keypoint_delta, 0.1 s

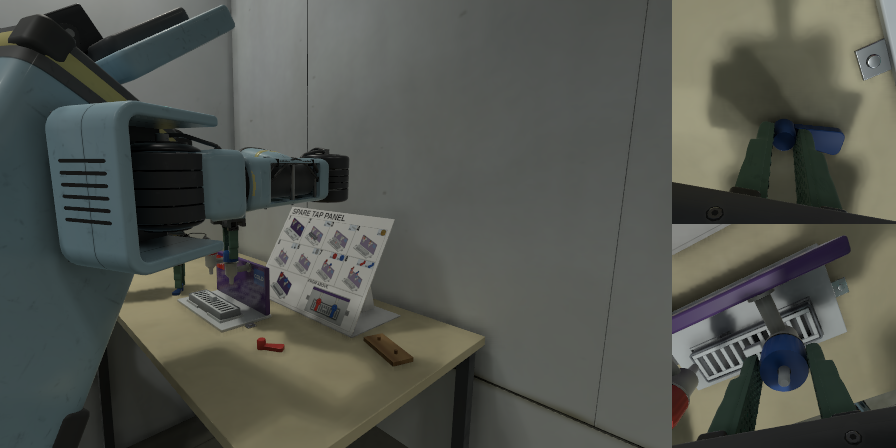R -269 205 900, 0 100 0, 55 0 -84, 37. L -491 352 1095, 0 100 -1, 11 -1 -99, 18. Base. Camera 376, 0 14 99, 100 -1 0

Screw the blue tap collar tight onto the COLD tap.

R499500499528499498472500504 L500500500498501517502500482
